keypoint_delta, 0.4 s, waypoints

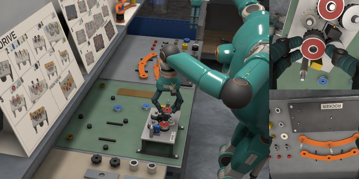R 313 666 1793, 0 100 0, -22 0 -98, 126, tips 0 -75 146, 12 74 147, -12 74 147. L 126 788 1165, 0 100 0, -99 0 -13, 32, tips 0 25 145, 12 -24 146, -12 -25 146. Base. Camera 919, 0 52 86, 100 0 0

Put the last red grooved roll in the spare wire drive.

R500500500 L500508500514500502486500498t500492498i500506498m500507498 B500500500
